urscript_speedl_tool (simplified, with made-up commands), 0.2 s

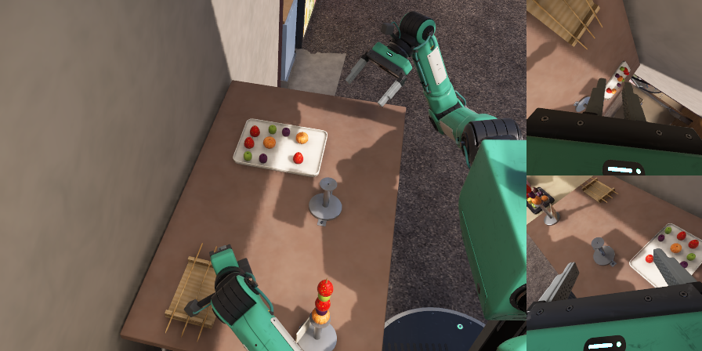R 276 931 1129, -63 59 -51, -62 0 78, 110. L -82 1018 658, -16 56 82, -33 -81 49, 24. Base. Camera 1228, 0 75 66, 100 0 0

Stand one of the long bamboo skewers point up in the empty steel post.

right: speedl(in_tool([0.000, 0.000, 0.000, 0.00, 0.00, 0.00]), a=5)
right: rq_move(0)
left: speedl(in_tool([0.042, -0.028, 0.082, 0.30, 0.00, -0.63]), a=5)
left: rq_move(198)
set_base([0.000, 0.000, 0.00])
